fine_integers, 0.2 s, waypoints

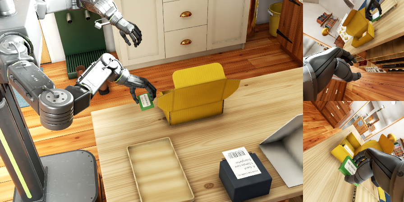R 495 -253 103, 16 -19 -97, 99 3 15, 45, tips 13 11 105, 18 69 105, 4 69 105, -10 65 102, -23 65 92. L 506 85 156, 27 -5 -96, -62 76 -21, 31, tips 12 -17 104, 18 -60 105, 3 -61 105, -11 -61 102, -23 -62 92. Base. Camera 380 -1275 896, 11 78 -62, 98 -19 -7
49498,-25290,10307,20311,20595,-404,4464,1316,1146,10467,1771,6874,10549,365,6865,10544,-1019,6543,10157,-2307,6500,9187,50610,8549,15567,-9929,27241,-2017,3053,1224,-1747,10411,1795,-6037,10549,297,-6084,10490,-1087,-6083,10233,-2312,-6247,9177,0,0,0

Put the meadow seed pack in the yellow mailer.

55755,-23798,10620,20356,20882,-714,3002,1320,2887,10173,1744,6022,10478,394,5976,10352,-1087,6540,10243,-2312,6484,9188,50614,8546,15540,-9924,27247,-2022,3007,1228,-1706,10388,1798,-6031,10551,295,-6088,10487,-1084,-6088,10230,-2304,-6223,9178,-19,-4,3
